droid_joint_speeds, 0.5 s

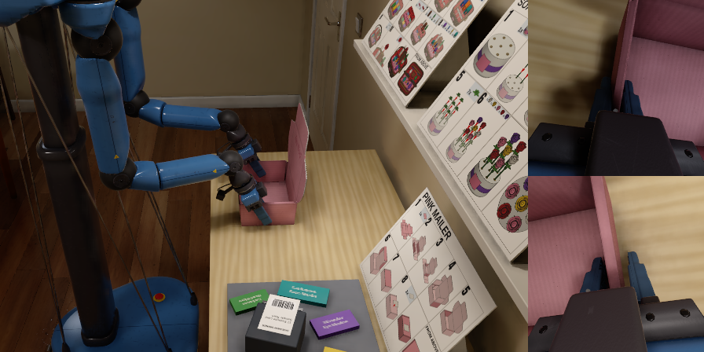R joints -19 -6 95 -10 -62 22, 485 -113 32, 47 0 -88, 0 -100 0, 32. L joints -16 -7 98 -8 -63 18, 486 129 46, 49 -1 -87, 0 -100 1, 15. Torso joints 793. Base. Camera 364 -1469 1049, 7 84 -54, 100 -7 1

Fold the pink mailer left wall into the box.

[-0.01, -0.02, 0.55, 0.03, -0.46, -0.23, 0.36, 0.00, 0.00, -0.02, 0.00, 0.02, 0.00, 0.88, 0.001, 0.000, 0.000, 0.000]
